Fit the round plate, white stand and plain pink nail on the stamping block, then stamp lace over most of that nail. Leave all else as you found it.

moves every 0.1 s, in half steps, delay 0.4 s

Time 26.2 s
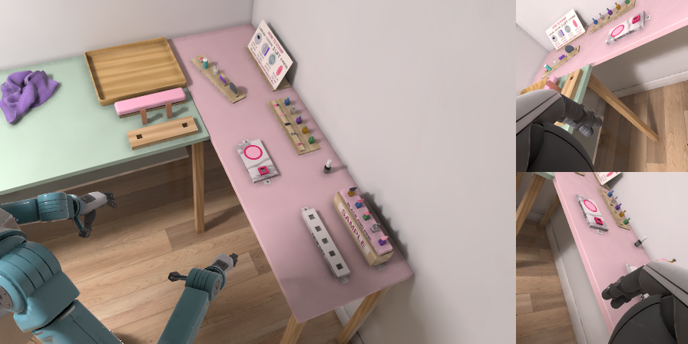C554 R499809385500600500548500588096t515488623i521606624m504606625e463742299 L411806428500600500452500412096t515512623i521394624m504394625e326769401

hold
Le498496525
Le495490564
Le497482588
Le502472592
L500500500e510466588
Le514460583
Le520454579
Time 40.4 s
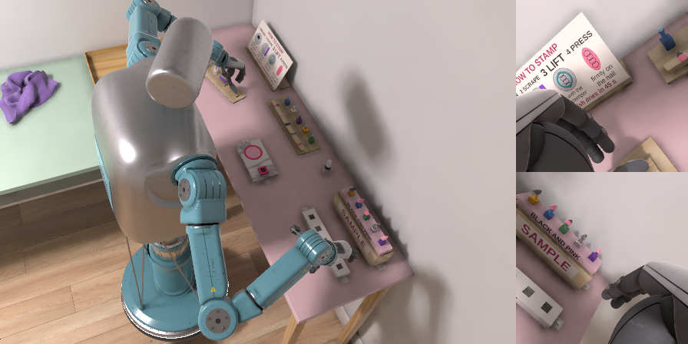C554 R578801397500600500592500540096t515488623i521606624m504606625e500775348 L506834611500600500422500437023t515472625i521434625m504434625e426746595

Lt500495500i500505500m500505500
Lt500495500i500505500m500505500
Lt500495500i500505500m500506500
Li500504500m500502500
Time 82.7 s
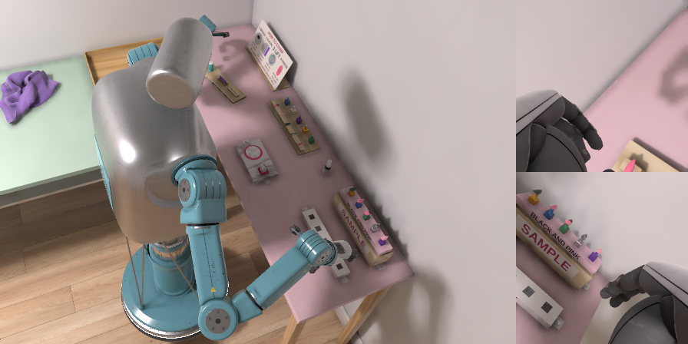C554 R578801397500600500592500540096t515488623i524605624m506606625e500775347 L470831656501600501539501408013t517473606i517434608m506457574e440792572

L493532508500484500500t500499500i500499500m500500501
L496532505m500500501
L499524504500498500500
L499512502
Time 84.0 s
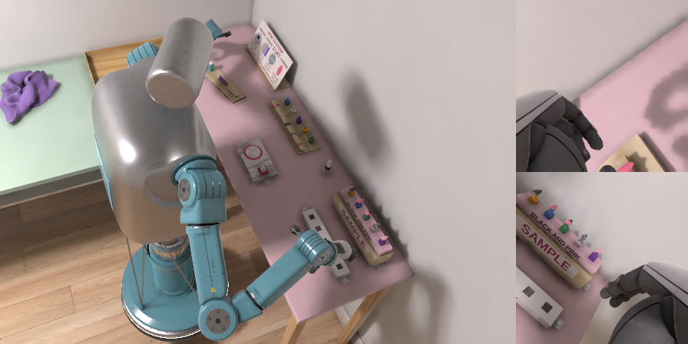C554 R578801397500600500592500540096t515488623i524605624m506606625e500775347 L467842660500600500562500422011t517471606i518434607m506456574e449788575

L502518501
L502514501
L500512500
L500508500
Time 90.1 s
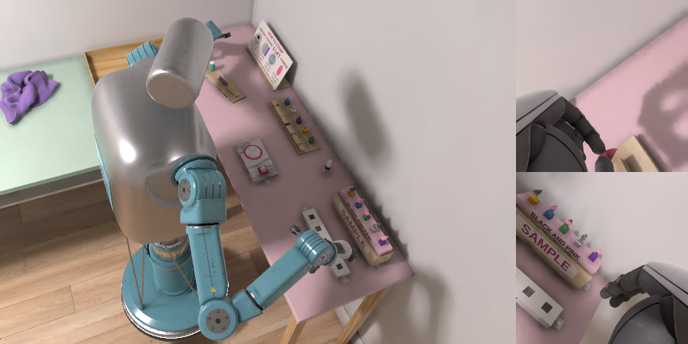C554 R578801397500600500592500540096t515488623i524605624m506606625e500775347 L467842660500600500560500420000t517462605i518441607m506455565e447789574

L553474383498542499500
L555478383498540499500
L555482382498538499500
L555484382498538499500
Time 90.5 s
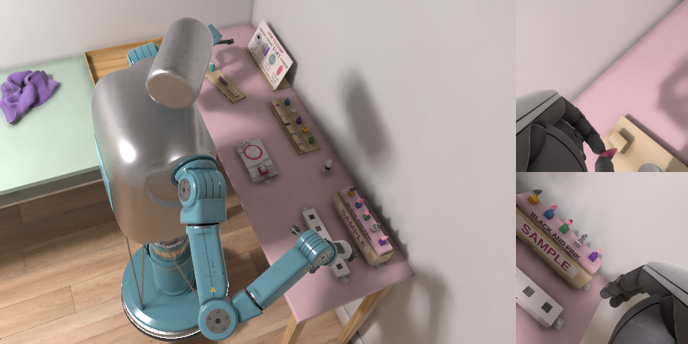C554 R578801397500600500592500540096t515488623i524605624m506606625e500775347 L475834642500600501538501407000t517462605i518441607m506455565e436799562

L555484382497538501500e486514466
L558486380497536501500e491510471
L558490380498536499500e498512470
L556490380498536499500t501498499i500502500e505512468
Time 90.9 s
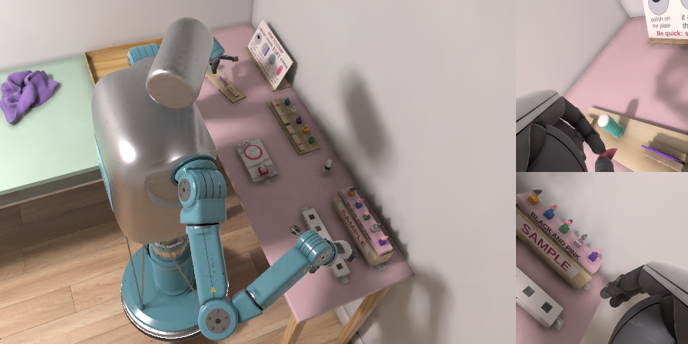C554 R578801397500600500592500540096t515488623i524605624m506606625e500775347 L487829617500600501509501400000t517462605i518441607m506455565e431805551

L556492380498536499500e510512470
L558494380498536499500e516510472
L558496380498536499500t500497499e522510472
L556496380498536499500e527510471
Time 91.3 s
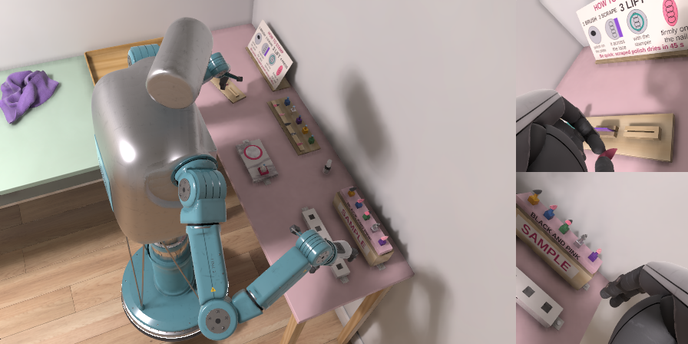C554 R578801397500600500592500540096t515488623i524605624m506606625e500775347 L498826591500600500482500402000t517462605i518441607m506455565e430807544

L555500382498536499500e531508471
L555502382498536499500e534508469
L555506382498534499500e536506468
L555510383498534499500
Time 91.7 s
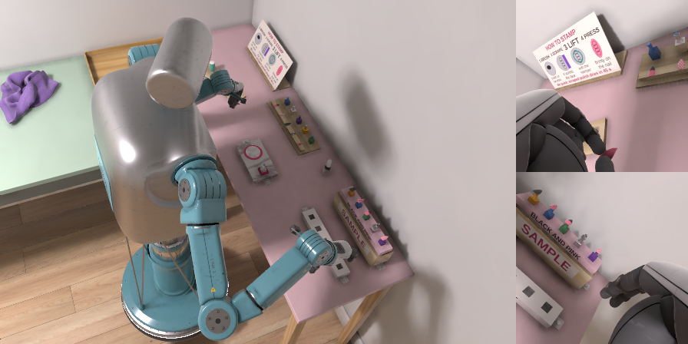C554 R578801397500600500592500540096t515488623i524605624m506606625e500775347 L510825565500600500457500410000t518462605i518441608m506455565e434809538

L554516385500534500500
L551524387500534500500
L544534401498528499500
L535540421498518499500
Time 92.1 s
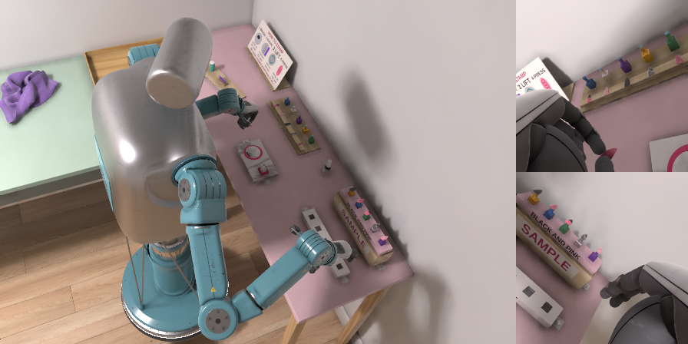C554 R578801397500600500592500540096t515488623i524605624m506606625e500775347 L520825542500600500437500422000t518462605i518441608m506455565e440810533

L523536451498510499500e511498493
L510524476e507498511
L503514492
hold
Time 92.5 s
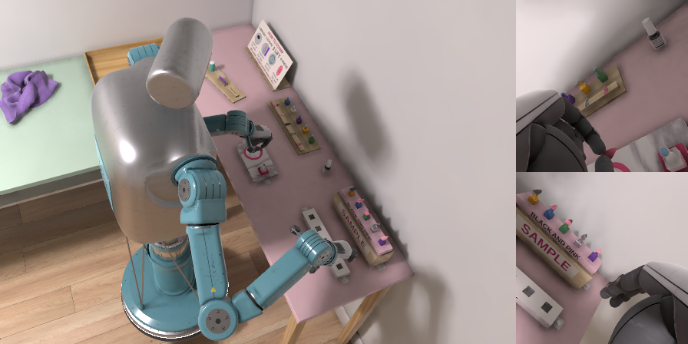C554 R578801397500600500592500540096t515488623i524605624m506606625e500775347 L532831516500600500420500440000t518462605i518441608m506455565e448811523

hold
hold
L502502501500506500500e499500515
L503504499501512498500e500498530
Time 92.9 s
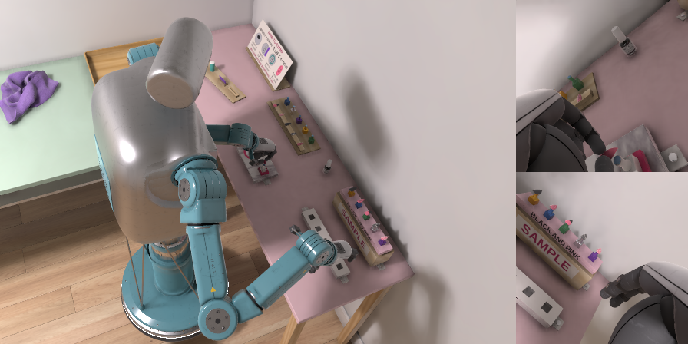C554 R578801397500600500592500540096t515488623i524605624m506606625e500775347 L534836511500600499418500443000t518462605i518441608m506455565e449810524

L501508498499516497500e502496543
L501512498498518499500e503494547
L501510498500512500500e506494538
L500508500500506500500e506496525
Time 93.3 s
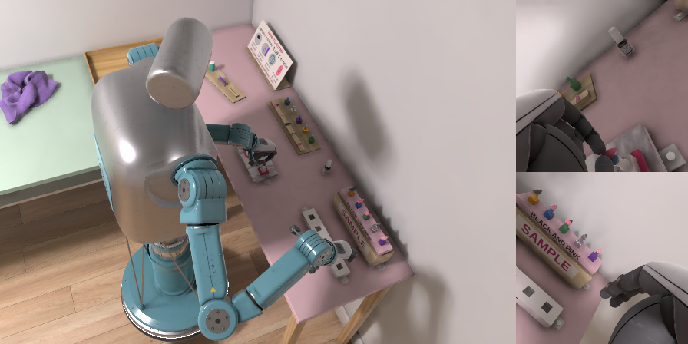C554 R578801397500600500592500540096t515488623i524605624m506606625e500775347 L535837511501600500416500446000t518462605i518441608m506455565e449810527

L500506500e502498513
hold
L500504500
hold
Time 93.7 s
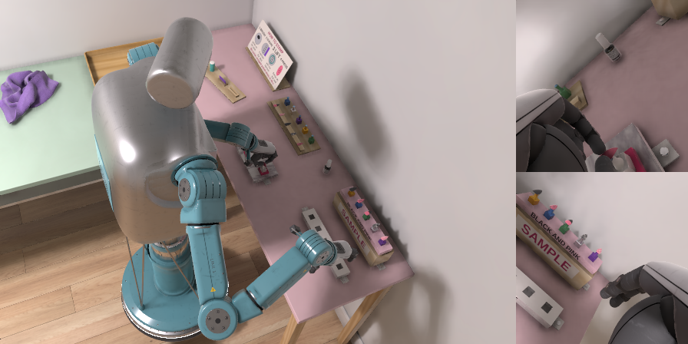C554 R578801397500600500592500540096t515488623i524605624m506606625e500775347 L535839511501600499411500454000t518462605i518441608m506455565e450809535

hold
L500500500
hold
hold
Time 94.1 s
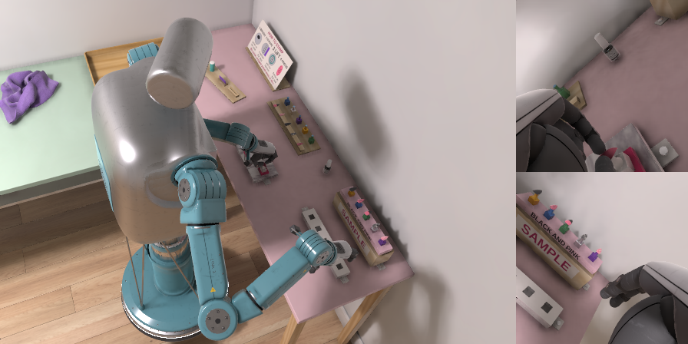C554 R578801397500600500592500540096t515488623i524605624m506606625e500775347 L535839511501600499411500454000t518462605i518441607m506455565e450809535

hold
Lt500498499
Lt500499500i500501500
Lt500501500i500499500
Lt500502500i500498500
Lt500503500i500497500
Lt500504501i499497500
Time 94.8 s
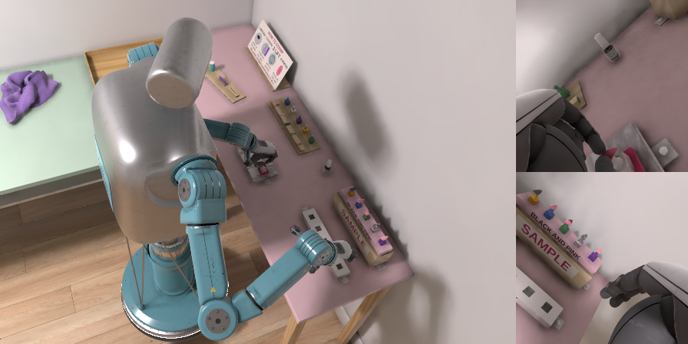C554 R578801397500600500592500540096t515488623i524605624m506606625e500775347 L535839511501600499411500454000t518462605i518441608m506455565e450809535

Lt500507501i499495500m500501503
Lt500507501m500501505
Lm500500506
Lm500500506
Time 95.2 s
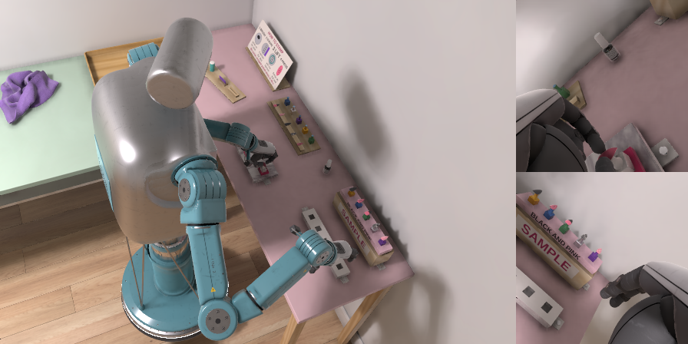C554 R578801397500600500592500540096t515488623i524605624m506606625e500775347 L535839511501600499411500454002t517464605i518439608m506455565e450809535

hold
Lt500501500m500501503
hold
Lm500500501
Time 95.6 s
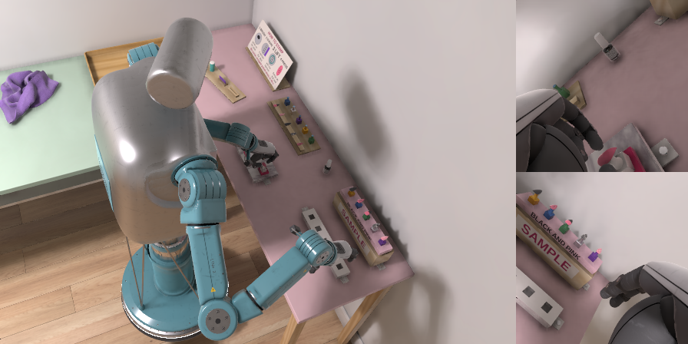C554 R578801397500600500592500540096t515488623i524605624m506606625e500775347 L535839511501600499411500454011t517471606i517434608m506456570e450809535

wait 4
L500496500
L498492499499500502500
L498486499
L500484500
L500488500
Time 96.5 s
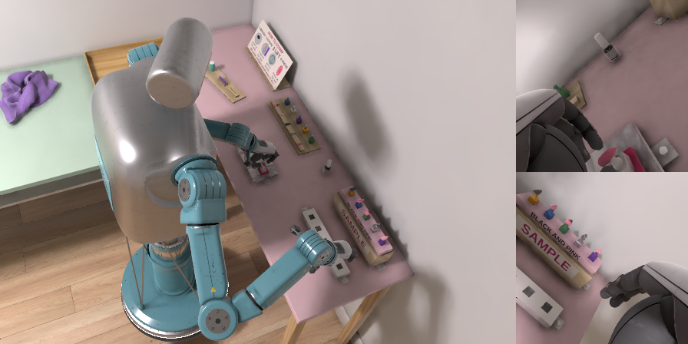C554 R578801397500600500592500540096t515488623i524605624m506606625e500775347 L535839511501600499411500454012t518472606i517434608m506457574e450809535

hold
hold
hold
L503500497502500501500t500495500i501505500
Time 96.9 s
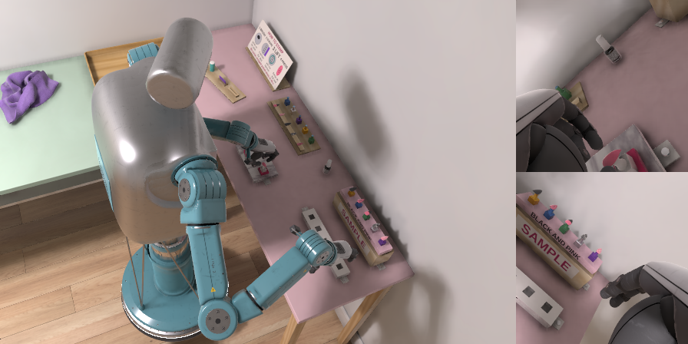C554 R578801397500600500592500540096t515488623i524605624m506606625e500775347 L534836510500600498411499454012t518472606i517434608m506457574e451809535

L506500496504500501500
Li500505500
L501500498t500498500i500505500
Li500505500
Lt500498500i501505500
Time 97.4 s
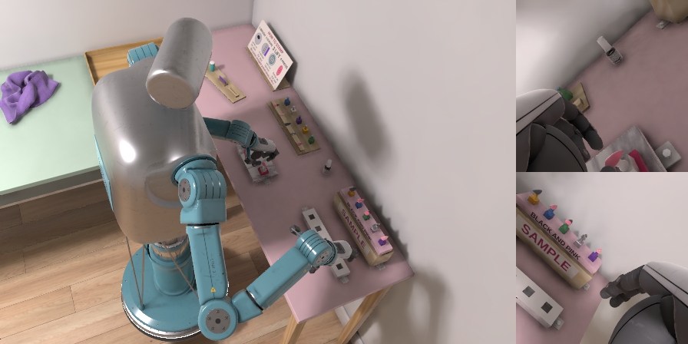C554 R578801397500600500592500540096t515488623i524605624m506606625e500775347 L535836510500600499411500454009t517470606i518436608m506457574e452809534

Lt500497500i501505500
Lt500497500i501505500
Lt500497500i500505500
Lt500497500
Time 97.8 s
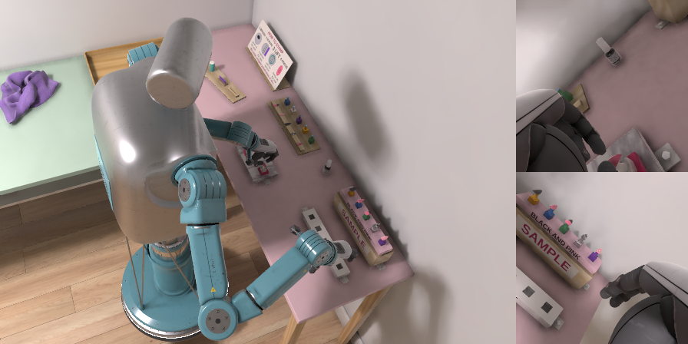C554 R578801397500600500592500540096t515488623i524605624m506606625e500775347 L535836510500600500411500454002t518467607i518442608m506457574e453809534

Lt500497500
L500504500t500496500
L500508500t500495499
L500512500t500499499i500501499
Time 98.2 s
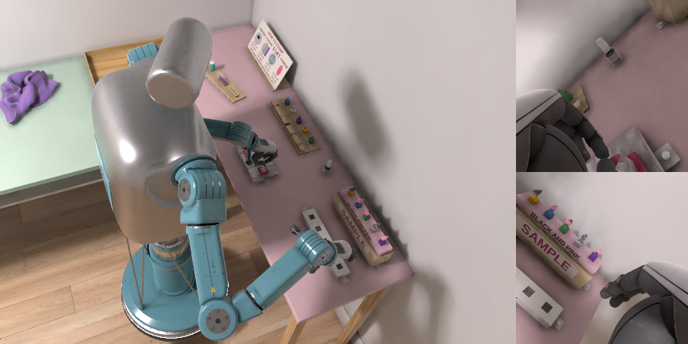C554 R578801397500600500592500540096t515488623i524605624m506606625e500775347 L535836510500600500411500454000t518464607i519447608m506457574e453809534

L500512500t501498498i501503498m500500498
L500512500m500500497
L500512500t500498499m500500497
L497514501t500496498i500504498m500500497
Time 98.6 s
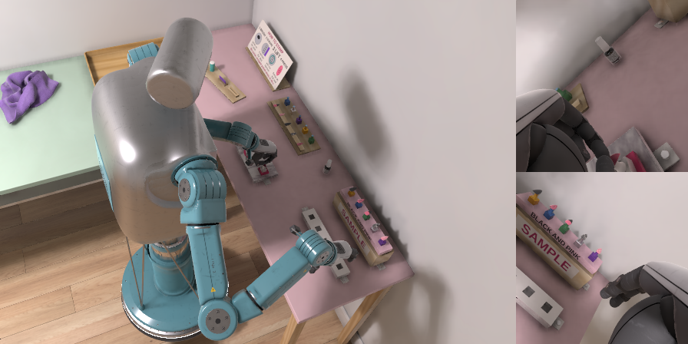C554 R578801397500600500592500540096t515488623i524605624m506606625e500775347 L535837510499600500411500454000t517460607i519448609m506457574e452809534

L497516501t501494498i501505498m500500497
L497518501i501505498m500500497
L497516501m500500497
Lm500500497
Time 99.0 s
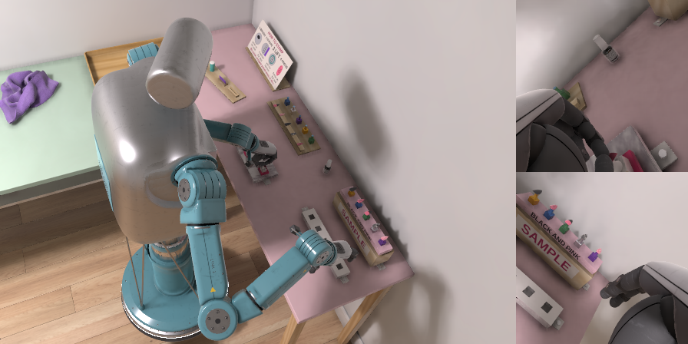C554 R578801397500600500592500540096t515488623i524605624m506606625e500775347 L535838510500600500411500454000t518460606i520449607m506456571e452809534

L497516501m500500497
Lm500500497
hold
Lm500499498
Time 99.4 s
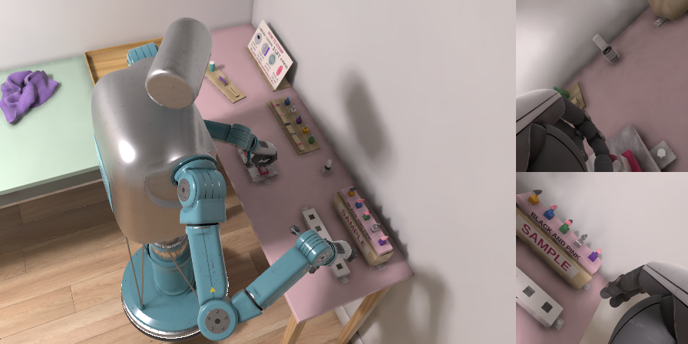C554 R578801397500600500592500540096t515488623i524605624m506606625e500775347 L535839510501600500411501454000t517460605i520450606m507456567e451809534

L497508501
L497500501
L497484501
L500470500
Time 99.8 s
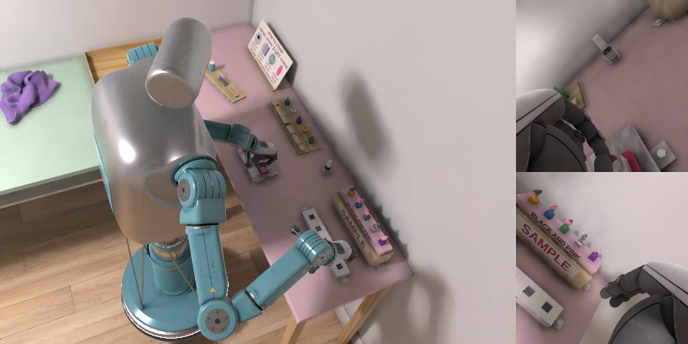C554 R578801397500600500592500540096t515488623i524605624m506606625e500775347 L535839510501600500411501454000t517460605i520450606m507456564e451809534

L500464500
L500468500t501495497
L500482500
L500494500
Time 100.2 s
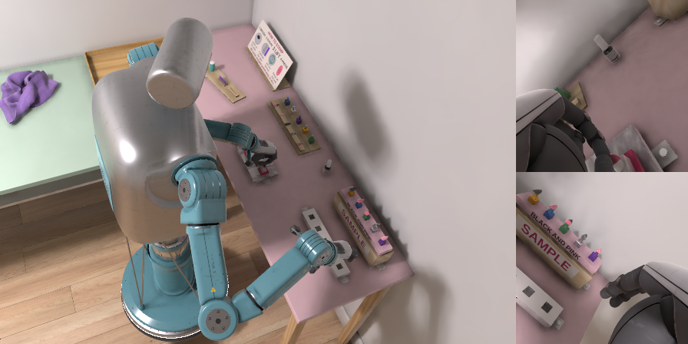C554 R578801397500600500592500540096t515488623i524605624m506606625e500775347 L535835510500600500411500454000t518460606i520450607m507455563e453809534

hold
hold
L502504501500508500500t500499499i499502499m500499499
L502510501500516500500i499501499m500500501
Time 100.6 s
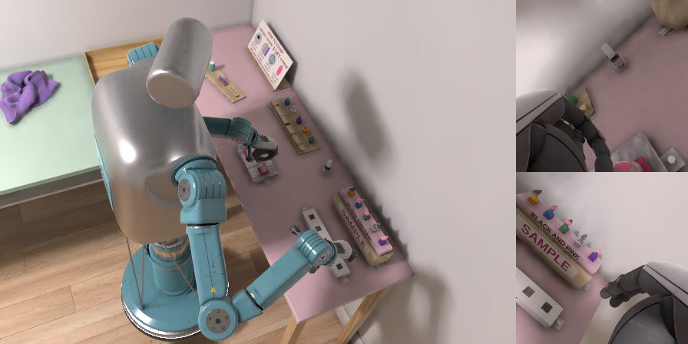C554 R578801397500600500592500540096t515488623i524605624m506606625e500775347 L535831510500600500411500454000t518460606i520450607m507455563e454809533

L501516503501524498500t500499499m500501503e492494535
L502520501500532500500m500501504
L504520501498528499500
L502520501498520499500m500500502
L500518500500512500500
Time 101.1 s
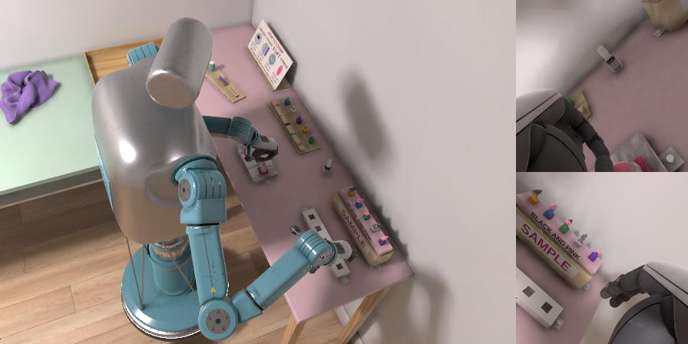C554 R578801397500600500592500540096t515488623i524605624m506606625e500775347 L535832510500600500408500462000t517461606i519449607m507455563e453808537

L500516500i501501499m500500501
L499512502m500500501
L497510501t500499499
L497510501t501498499i500502499
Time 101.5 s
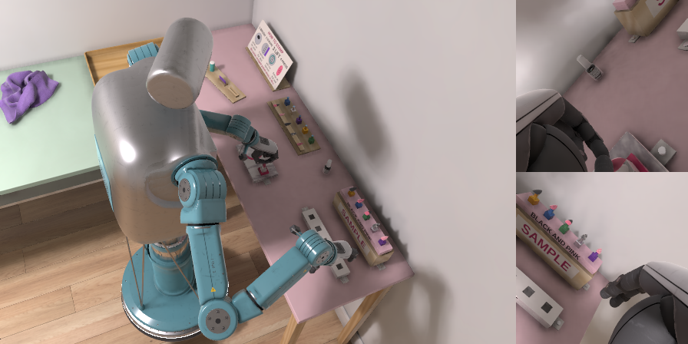C554 R578801397500600500592500540096t515488623i524605624m506606625e500775347 L536837510500600500402500479000t517461606i519449607m507456567e451807543

L497514501t501496498i500504498m500500499
L497516501t501495498i500505498m500500497
L496520501t501495499i500505499
L496520501i501505499m500500497
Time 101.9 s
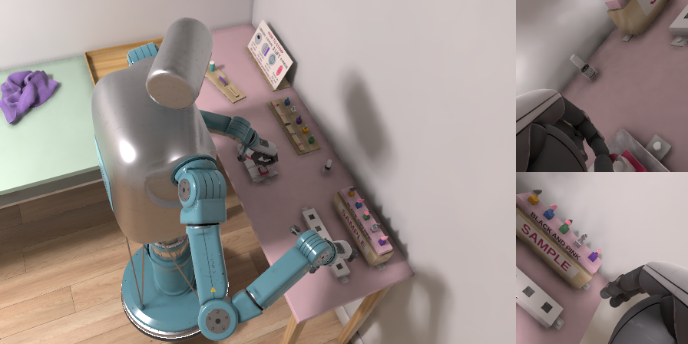C554 R578801397500600500592500540096t515488623i524605624m506606625e500775347 L536839510500600500402501480000t517460605i520449607m507456568e451807543

L495522502i501506499m500499498
Lm500499498
hold
hold
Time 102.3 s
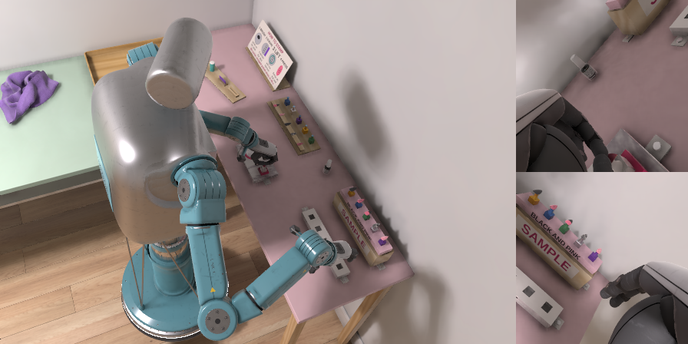C554 R578801397500600500592500540096t515488623i524605624m506606625e500775347 L536839510501600500402501480000t517460604i520450605m507456565e450807543

L496518501
L496514499
L498502499
L498490499
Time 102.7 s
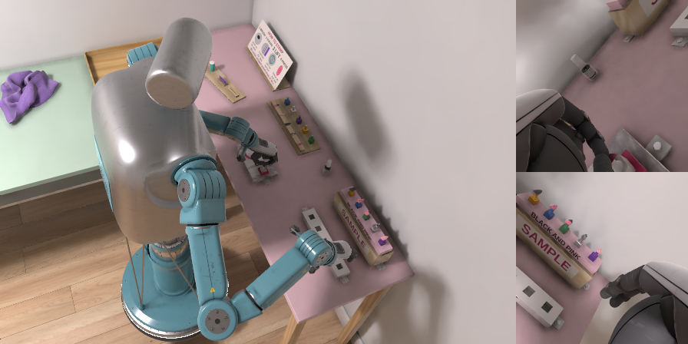C554 R578801397500600500592500540096t515488623i524605624m506606625e500775347 L536839510502600500402502480000t517460604i520450605m507455563e450807543

L501474498i500504498
L503462499
L500468500t501494497
L500478500
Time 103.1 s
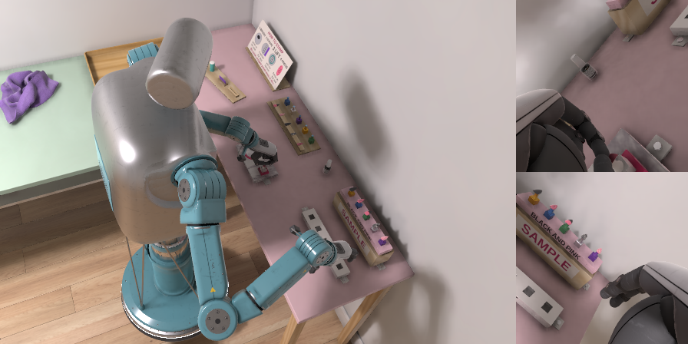C554 R578801397500600500592500540096t515488623i524605624m506606625e500775347 L536838510500600500402500480000t517460605i520451607m507455563e451807543

L500488500
hold
hold
Lt501498500i500501500m500500499
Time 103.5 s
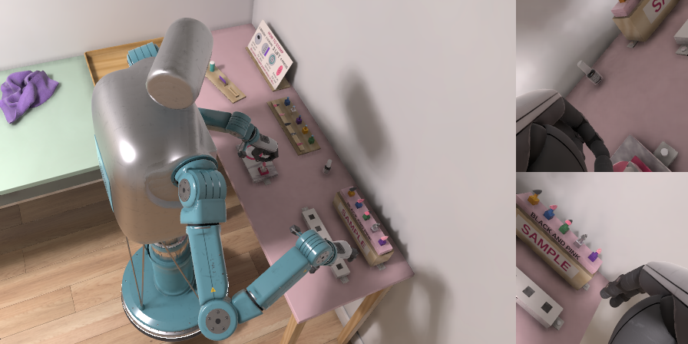C554 R578801397500600500592500540096t515488623i524605624m506606625e500775347 L536833510500600500402500480000t517460606i519450607m507455563e453807543

Lt501499500m500500501
Lt501502503i500497503m500501503
Lt500515514i497479516m499501525
Lt498535518i499461519m497479552
Lt498544513i505451511m499446556
Li505469501m498444536
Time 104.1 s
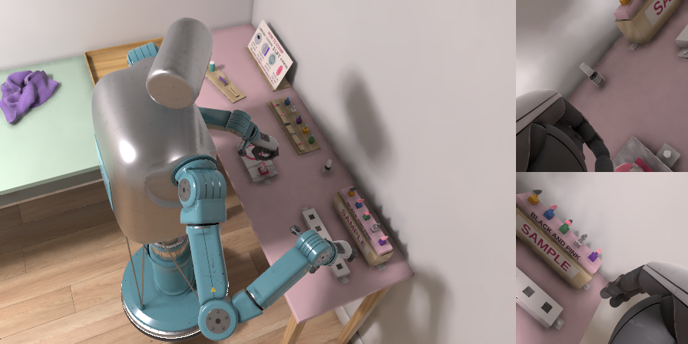C554 R578801397500600500592500540096t515488623i524605624m506606625e500775347 L536831510500600500402500480000t517461607i519449608m507455564e453807543

Li505486498m502457511
Lt500508498i503494498m502481500
Lt500506499i502496499m502491500
Lm501496500
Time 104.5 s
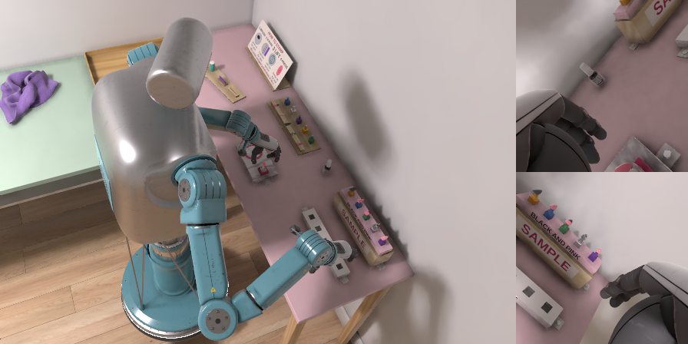C554 R578801397500600500592500540096t515488623i524605624m506606625e500775347 L536831510500600500402500480081t516503625i521400626m504414625e453807543

L503500499t500491501i500504500m500506500
L504498499i500511501m500512500
L512496502500504500500t499487501i500513501m500512500
L525494502499508497500t499488500i500511500m500512500
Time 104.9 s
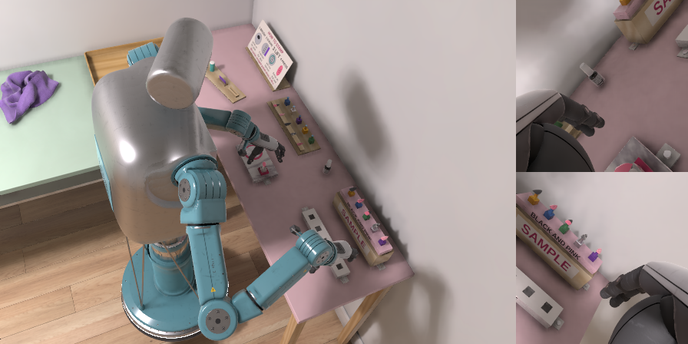C554 R578801397500600500592500540096t515488623i524605624m506606625e500775347 L536831510500600500402500480096t515512623i524396625m506394625e453807543

L543492504499512497500t500489500i500510500m500512500
L561488506501516498500t500489500i500510500m500512500
L578484508501518498500t500488500i500510500m500512500
L592482510499520496500t500489500i500511500m500512500e575462521
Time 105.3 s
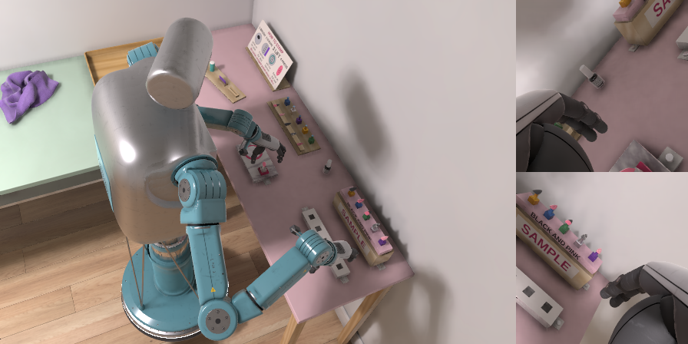C554 R578801397500600500592500540096t515488623i524605624m506606625e500775347 L539830510501600500401501483074t515498625i524409626m506408625e455806543

L602482512499520496500t500491500i500512500m500511500e583450530
L607484513499522496500t500492500i500506500m500505500e583446518
L610484512499522496500t500497500i500505500m500504500
L606486511499520496500t500497500
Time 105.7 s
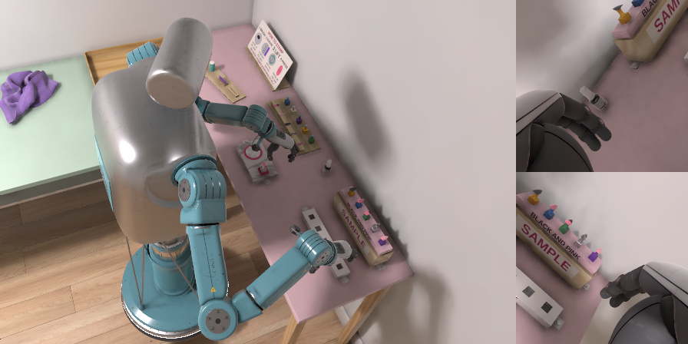C554 R578801397500600500592500540096t515488623i524605624m506606625e500775347 L555827512502600500400502496046t515484625i524422626m506423626e469801545

L598492510499518496500t500498499i500504499m500503499
L588500509499518496500t500498500i500501500m500501500
L573506508499514496500t500499500
L555512506499510497500i500499500
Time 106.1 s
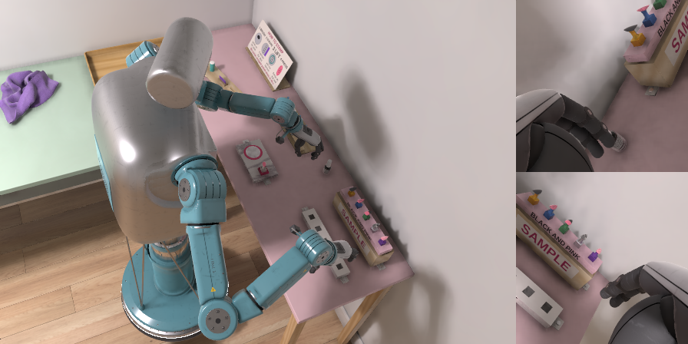C554 R578801397500600500592500540096t515488623i524605624m506606625e500775347 L578824514504600499401504512033t515477625i524430626m506430626e486789546

L535516503
L519514500501502498500
L508510501e506492500
hold
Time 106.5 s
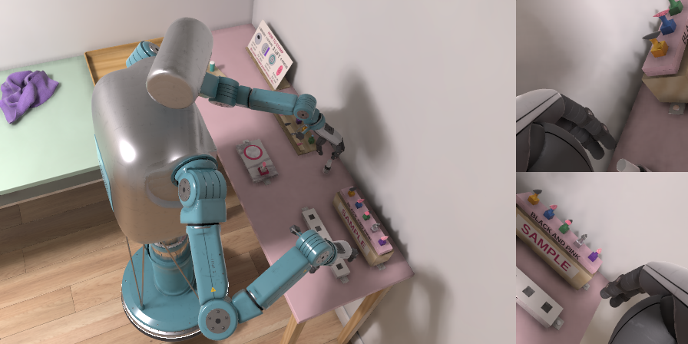C554 R578801397500600500592500540096t515488623i524605624m506606625e500775347 L594825516506600498403506522030t515476624i524431626m506431625e498779540

hold
hold
L497514497e499500504
L495528496e498500506
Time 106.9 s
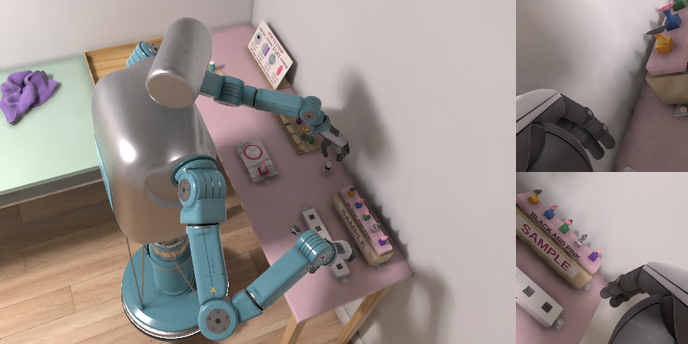C554 R578801397500600500592500540096t515488623i524605624m506606625e500775347 L597827516507600498403507523030t515476625i524431625m506431625e500777539

L496538501e498504499
L496542501t500497500i500503500m500503500e500502494
L498534499t500494500i500505500m500505500e502498494
L501518498i500505500m500505500e503496497
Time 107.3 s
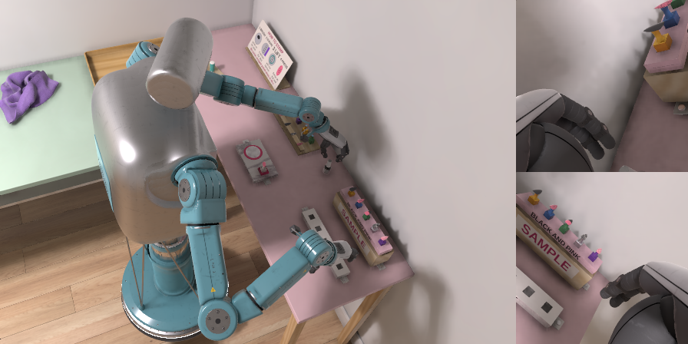C554 R578801397500600500592500540096t515488623i524605624m506606625e500775347 L596830515507600498403507523030t515476625i524431625m506431625e500777539

L501508498t500495500i500505500m500505500
L500502500t500496500i500505500m500505500
Lt500495500i500505500m500505500
Lt500495500i500505500m500506500
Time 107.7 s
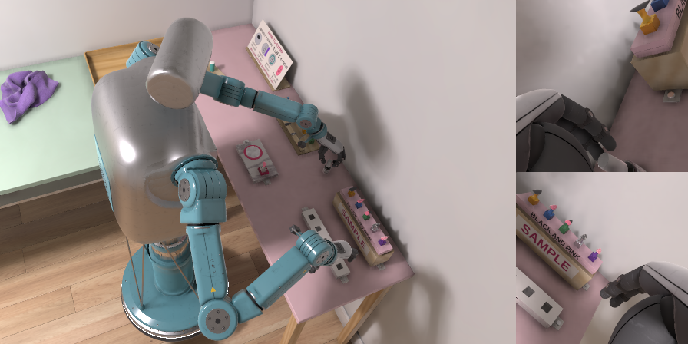C554 R578801397500600500592500540096t515488623i524605624m506606625e500775347 L596837515507600498403507523021t515471625i524435625m506435626e500777538

Lt500495500i500505500m500506500
Lt500500499i500506500m500501500
Lt500498499i500503500m500502499
Lt500491498i499503499m500504498
